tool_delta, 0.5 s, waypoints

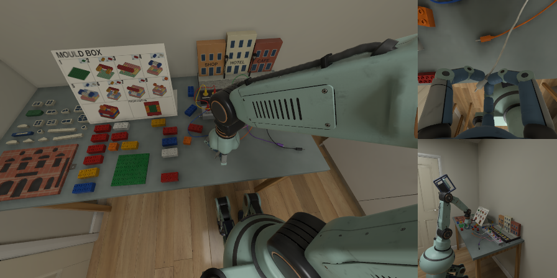R 43 468 211, -3 100 1, 88 2 -48, 6, tips 0 -14 131, 6 6 129, -7 7 129. Base. Camera 552, 0 87 50, 100 0 0

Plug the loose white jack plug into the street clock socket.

R570458446527499445494t500516490i486489487m515487486 B500500500
